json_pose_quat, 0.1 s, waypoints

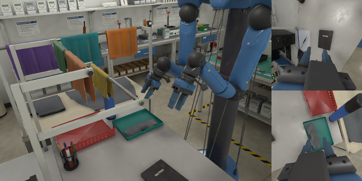R 450 -181 285, 33 -36 -87, -18 -93 32, 41. L 506 124 364, 49 -3 -87, -87 4 -49, 40. Base. Camera 1057 674 834, -48 -76 -45, -83 56 -5
{"right": {"position": [0.450, -0.181, 0.285], "rotation": [0.174, 0.966, -0.059, 0.181], "gripper": 0.041}, "left": {"position": [0.506, 0.124, 0.364], "rotation": [0.173, -0.666, 0.701, -0.188], "gripper": 0.040}, "base": [0.000, 0.000, 0.000]}

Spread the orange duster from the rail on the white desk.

{"right": {"position": [0.450, -0.181, 0.310], "rotation": [0.176, 0.966, -0.058, 0.180]}, "left": {"position": [0.506, 0.124, 0.389]}, "base": [0.000, -0.001, 0.000]}
